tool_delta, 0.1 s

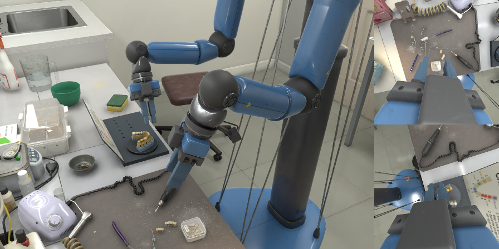R -123 582 954, 18 83 -52, -95 0 -33, 12. L -31 497 584, -40 91 -3, -9 -1 100, 40. Base. Camera 716, 0 53 85, 100 1 0

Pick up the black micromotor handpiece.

R570495512484501523530 L514457487498508506500 B500500500
